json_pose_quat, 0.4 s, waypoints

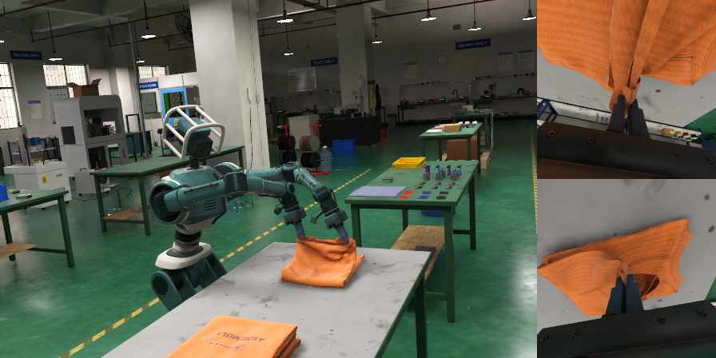R 471 91 926, 29 2 -96, 1 100 2, 4. L 664 87 922, 45 -4 -89, 3 100 -3, 7. Base. Camera 1301 -1717 1512, -47 87 -16, 89 46 -9
{"right": {"position": [0.471, 0.091, 0.926], "rotation": [0.145, 0.006, 0.989, 0.011], "gripper": 0.004}, "left": {"position": [0.664, 0.087, 0.922], "rotation": [0.232, 0.009, 0.972, -0.018], "gripper": 0.007}, "base": [0.000, 0.000, 0.000]}

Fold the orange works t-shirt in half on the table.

{"right": {"position": [0.471, 0.089, 0.926], "rotation": [0.144, 0.006, 0.989, 0.011], "gripper": 0.002}, "left": {"gripper": 0.008}, "base": [0.000, 0.011, 0.000]}
